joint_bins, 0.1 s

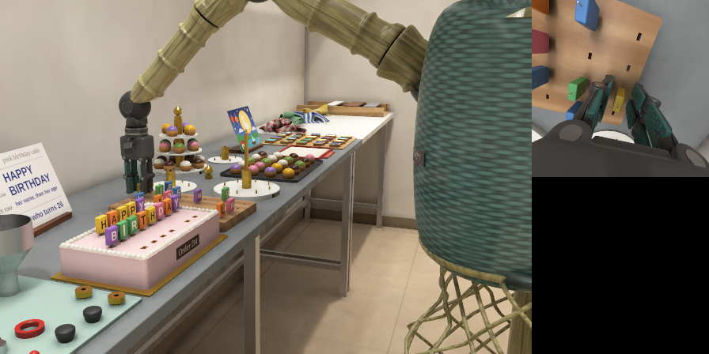R joints 125 21 -11 79 -5 -44 96, 820 -544 57, 0 0 -100, 90 -44 0, 32. Torso joints 654. Base. Camera 542 973 447, -5 -97 -23, -100 6 0

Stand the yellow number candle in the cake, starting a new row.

128 128 128 128 128 128 128 1 128 128 128 128
